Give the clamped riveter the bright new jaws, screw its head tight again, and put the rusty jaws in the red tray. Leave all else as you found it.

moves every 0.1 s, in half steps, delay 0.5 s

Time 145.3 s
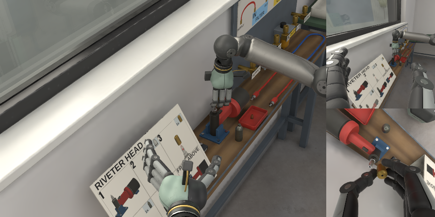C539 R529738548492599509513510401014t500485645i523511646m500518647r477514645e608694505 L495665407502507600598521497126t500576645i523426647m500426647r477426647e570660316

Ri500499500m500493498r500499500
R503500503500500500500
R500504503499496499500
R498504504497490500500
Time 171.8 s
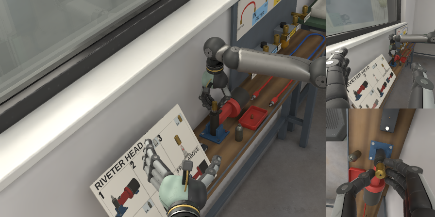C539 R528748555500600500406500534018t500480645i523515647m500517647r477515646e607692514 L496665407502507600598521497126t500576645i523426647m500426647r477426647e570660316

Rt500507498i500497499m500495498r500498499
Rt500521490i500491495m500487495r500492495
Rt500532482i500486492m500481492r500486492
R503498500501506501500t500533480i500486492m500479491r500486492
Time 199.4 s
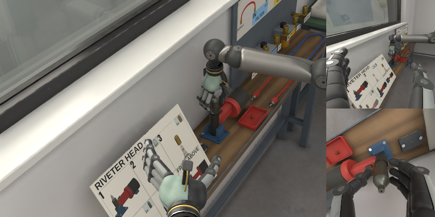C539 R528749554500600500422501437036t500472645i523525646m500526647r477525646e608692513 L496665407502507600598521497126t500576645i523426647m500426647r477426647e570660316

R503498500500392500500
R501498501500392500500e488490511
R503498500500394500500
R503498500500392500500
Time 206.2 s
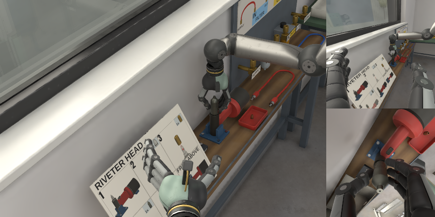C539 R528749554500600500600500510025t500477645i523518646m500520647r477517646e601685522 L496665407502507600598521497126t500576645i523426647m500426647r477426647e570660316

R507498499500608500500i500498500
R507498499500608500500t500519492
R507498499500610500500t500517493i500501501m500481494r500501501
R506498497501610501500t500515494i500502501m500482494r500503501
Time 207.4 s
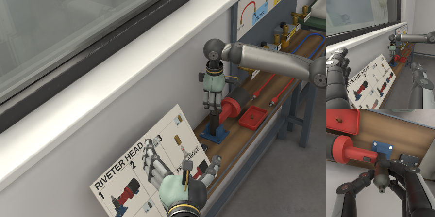C539 R528749554500600499459500409022t500481644i523508643m500521647r477508643e607692514 L496665407502507600598521496126t500576645i523426647m500426647r477426647e570660316

R501500501500608500500
R501500501500608500500e481488506
R501498501500608500500
R501498501500608500500t500511497r500501501
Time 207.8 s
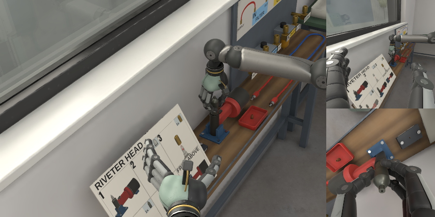C539 R528749554500600499405500469023t500481644i523509644m500521647r477509644e608692513 L496665407502507600598521497126t500576645i523426647m500426647r477426647e570660316

R503500503500606500500t500510497i500501501m500485496
R503500503500602500500t500508497m500489497
R503498503499566499500t500503499i500499500m500496499r500500499
R503500503499520499500t500500499i500500499m500501500
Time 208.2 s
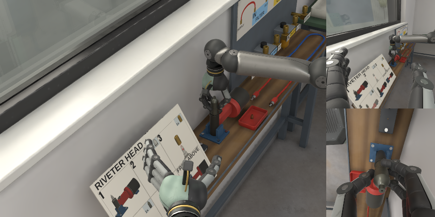C539 R528749554499600500413500549022t500481644i523509644m500521647r477508644e606691513 L496665407502507600598521497126t500576645i523426647m500426647r477426647e570660316

R503500503501462499500m500501500
R503498503503412500500t500500499i500502500m500501500r500501500
R504498502500394500500m500502500r500502501
R506500503500390500500t500498500i500504501m500503500r500504501
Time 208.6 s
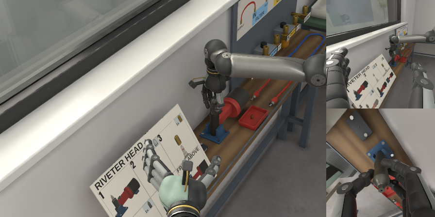C539 R527749554499600500471500596023t500480645i523510645m500521648r477510645e602689513 L496665407502507600598521497126t500576645i523426647m500426647r477426647e570660316

R503500503500388500500t500494500i500510501m500506499r500510501
R503500500500390500500t500493500i500512502m500503499r500512502
R501498499499390501500t500495500i500510502m500501499r500511502
R503498500499392501500t500499500i500506501
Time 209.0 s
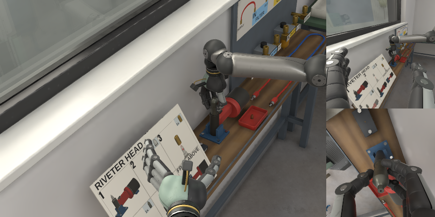C539 R527749554500600500438500578027t500477645i523510644m500522648r477509644e603690514 L496665407502507600598521497126t500576645i523426647m500426647r477426647e570660316

R503498500500394500500i500504501r500504501
R503500500500392500500
R504500502500390500500
R501498501500392500500r500501500
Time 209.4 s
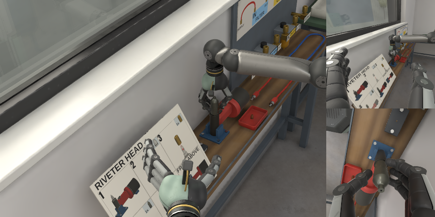C539 R528749554500600500400500505036t500473644i523520645m500526647r477519645e607692513 L496665407502507600598521497126t500576645i523426647m500426647r477426647e570660316

R501498501500392500500
R503498500500392500500
R503498500499392501500
R503498500499392501500e491494508
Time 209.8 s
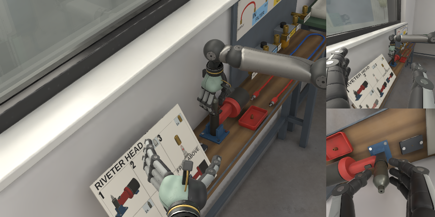C539 R528749554500600500429500430036t500472645i523525647m500526647r477524647e608692513 L496665407502507600598521497126t500576645i523426647m500426647r477426647e570660316

R501498501500392500500
R503500500500392500500
R503498500500392500500
R501498501500392500500t500501500i500498500m500498500r500498500
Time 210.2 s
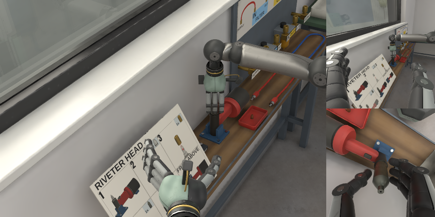C539 R528749554500600500504500400036t500472645i523525647m500526647r477525647e607691514 L496665407502507600598521497126t500576645i523426647m500426647r477426647e570660316

R501498501500392500500t500504500i500495500m500495500r500495500
R503498500500400500500t500508500e485482525
R503498500500438500500t500504500i500495500m500495500r500495500
Rt500504500i500495500m500495500r500495500
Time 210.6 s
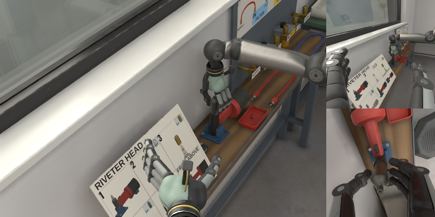C539 R528749554500600500576500436036t500472645i523525647m500526647r477525647e605690516 L496665407502507600598521497126t500576645i523426647m500426647r477426647e570660316

Rt500500501i500499500m500499500r500499500
R504498499499500501500t500510497i500496498m500495498r500496498
Rt500519492i500492497m500490496r500492497
Rt500526488i500489496m500486495r500489496
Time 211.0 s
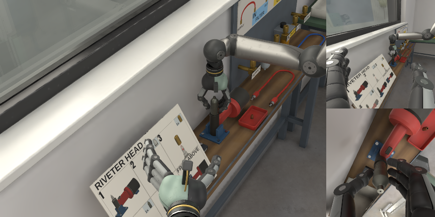C539 R527749554500600501600500506027t500477645i523521647m500522647r477521647e601686522 L496665407502507600598521497126t500576645i523426647m500426647r477426647e570660316

R504498502500508500500t500523489
R507498502500546500500t500523490i500493498m500483495r500493498
R508498500500588500500t500521491m500481494
R508498500500606500500t500520491i500498500r500498500
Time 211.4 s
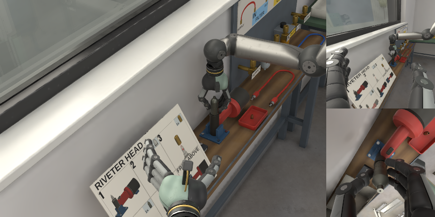C539 R527749554500600500600500510025t500478645i523517646m500521647r477517646e601686522 L496665407502507600598521497126t500576645i523426647m500426647r477426647e570660316

R508498500500610500500t500518492i500500501m500482494r500501500
R510498499500610500500t500516493i500502501m500483495r500502501
R509498498500610500500t500514494i500503501m500484495r500503501
R507498499500610500500t500513495i500503501m500485496r500503501
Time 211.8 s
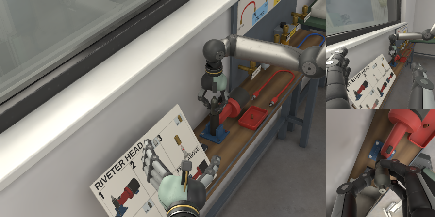C539 R527749554500600500600500495022t500482643i523507643m500522647r477507642e601686521 L495665407502507600598521497126t500576645i523426647m500426647r477426647e570660316

R506498497500612500500t500513495i500503501m500486496r500503501
R506498497500612500500
R504498499500608500500
R504500499500610500500t500513495
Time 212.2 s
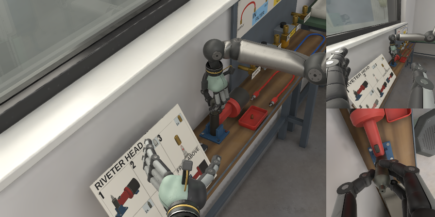C539 R527749555500600500558500418022t500482644i523506643m500522647r477507643e604690517 L496665407502507600598521497126t500576645i523426647m500426647r477426647e570660316

R503498497500610500500
R503498497500610500500
R501498499501610501500
R501498499501610501500
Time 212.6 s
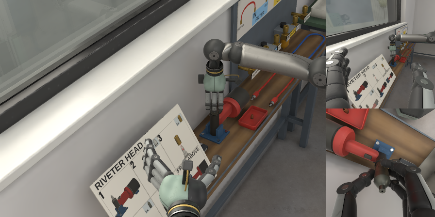C539 R528749555500600500479500402023t500481644i523509644m500522647r477510644e607692514 L496665407502507600598521496126t500576645i523426647m500426647r477426647e570660316

R501498501500610500500
R501498501500610500500
R501498501500612500500
R500498503500610500500e476486503
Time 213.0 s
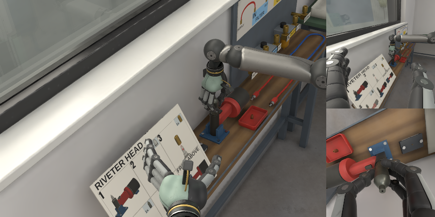C539 R528749554500600500414500449023t500481644i523510644m500522647r477510644e608692513 L496665407502507600598521496126t500576645i523426647m500426647r477426647e570660316

R500498503500610500500
R500498500500610500500
R496498498501606501500t500510497i500499500m500490497r500499500
R496498501501570501500t500503499i500501500m500496499r500499500
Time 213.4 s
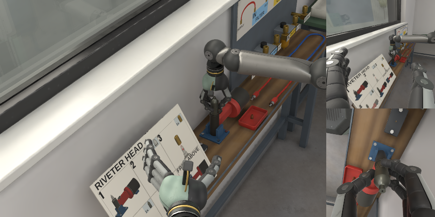C539 R528750554500600500404500529023t500481644i523510644m500522647r477510644e607692513 L496665407502507600598521497126t500576645i523426647m500426647r477426647e570660316

R498498504500524500500t500500499m500501500r500501500
R501498504501466499500t500500499i500502500
R503498506501418499500t500500499i500502500m500501500r500502500
R503498506500396500500i500502500m500501500r500502500
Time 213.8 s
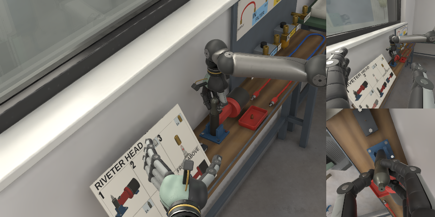C539 R528750554500600499455501589022t500481644i523509644m500521647r477510644e603690513 L496665407502507600598521497126t500576645i523426647m500426647r477426647e570660316

R504498507501394501500t500499500i500504501m500503500r500504501
R503498506501392501500t500494500i500511502m500506500r500511502
R503498506500392500500t500493500i500513502m500505500r500512502
R501498504500392500500i500511502m500502500r500511502
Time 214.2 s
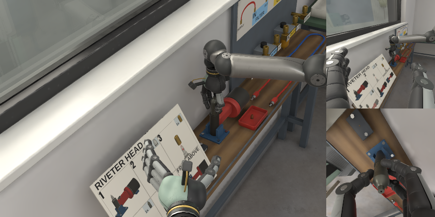C539 R527750554500600500454500589026t500478644i523510644m500523647r477510644e602689513 L495665407502507600598521497126t500576645i523426647m500426647r477426647e570660316

R501498504499402501500t500498500
R503498503499438501500i500504501m500499500r500504501
hold
hold
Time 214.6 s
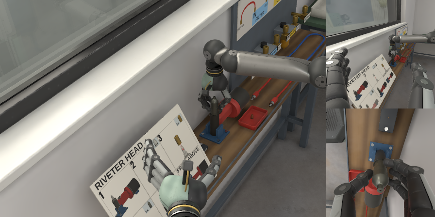C539 R527750555500600501404500527034t500475644i523517645m500526647r477517645e606691513 L496665407502507600598521497126t500576645i523426647m500426647r477426647e570660316

hold
Rt500503501i500496500m500496500r500496500
R503500500500500500500t500504501i500495500m500494500r500495500
Rt500504501i500495500m500494500r500495500
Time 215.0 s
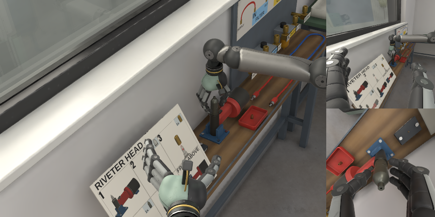C539 R527749555500600500405500470038t500471644i523525647m500527647r477525647e607692513 L496665407502507600598521497126t500576645i523426647m500426647r477426647e570660316

Rt500505500i500495500m500494500r500495500
Rt500506500i500495500m500494500r500495500
Rt500506500i500495500m500499500r500495500
Rt500506500i500495500m500500499r500495500
Rt500501500i500495500r500495500
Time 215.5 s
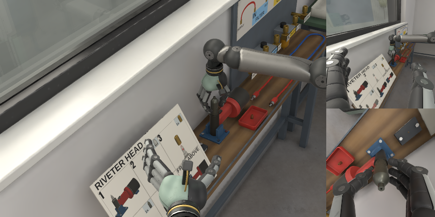C539 R527750555500600500405500470032t500474645i523523647m500523647r477522647e607692513 L496665407502507600598521497126t500576645i523426647m500426647r477426647e570660316

Rt500500499i500494500m500499499r500495500
Ri500494500r500495500
Ri500494500r500495500
Ri500494500r500495500
